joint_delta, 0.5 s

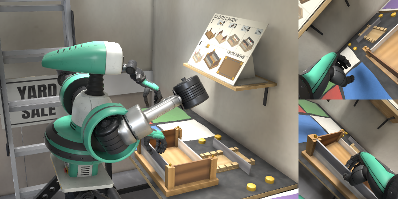R joints 126 11 -118 140 -131 76 -52, 317 44 922, 12 6 -99, 97 22 13, 17, tips 15 30 124, 21 63 125, 5 62 125, -12 60 121, -28 63 109. L joints 92 96 -73 129 83 -65 25, 428 327 1028, 0 0 -100, -98 18 0, 30, tips 15 -25 125, 21 -70 126, 4 -70 125, -13 -69 121, -28 -72 109. Torso joints 242. Base. Camera -269 -1227 1660, 38 86 -34, 92 -40 2

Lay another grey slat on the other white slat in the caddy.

R509508511503515499491501t500500501i500500500m500501500r500504501l500503500 L500500500500500500500501t500500500i500500500m500500500r500500500l500501500 B500500500
